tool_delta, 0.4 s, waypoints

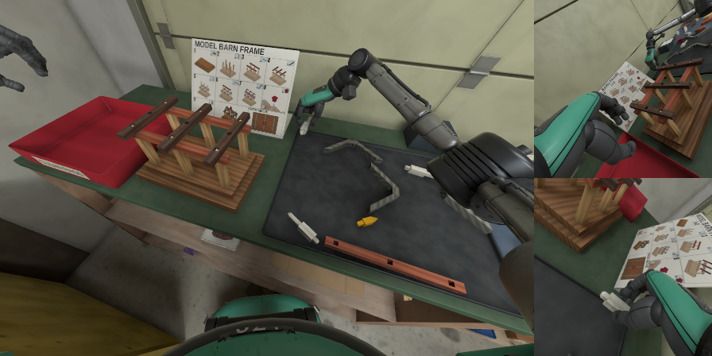R 141 362 525, 1 100 3, -94 0 33, 15, tips 16 36 126, 21 66 128, 4 64 127, -10 40 66, -21 39 60. L -460 148 365, 30 93 19, -77 36 -53, 36, tips 15 -21 124, 23 -73 126, 6 -73 126, -10 -41 66, -22 -39 59. Base. Camera 449, 1 78 63, 100 -1 0

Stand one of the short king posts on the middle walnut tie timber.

R544554371504466497486t499521493i500492498m500487495r500500500l500500500 L500500500500500500501t499500500i500500500m500500500l500500500 B500500500
